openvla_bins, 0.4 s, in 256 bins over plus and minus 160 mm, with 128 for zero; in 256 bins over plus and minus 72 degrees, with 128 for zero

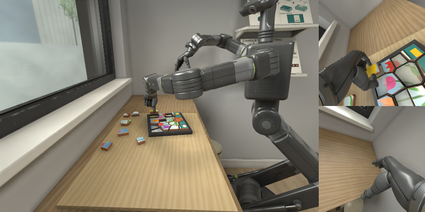R 165 -251 1218, 2 95 31, -76 -19 63, 96, tips 15 -12 123, 21 106 124, 4 106 125, -13 107 122, -28 104 102. L -32 33 1003, 3 95 31, 12 30 -95, 17, tips 17 -24 107, 17 -68 108, 6 -45 63, -10 -43 56, -22 -42 51. Base. Camera 395, -3 -95 -31

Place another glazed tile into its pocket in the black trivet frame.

128 128 128 128 128 128 255 128 128 128 128 128 128 128 128 128 128 128 128 128 128 128 129 132 129 128 129 129 5 128 128 128 128 128 128 128 128 128 128 128 128 128 128 128 128 128 128
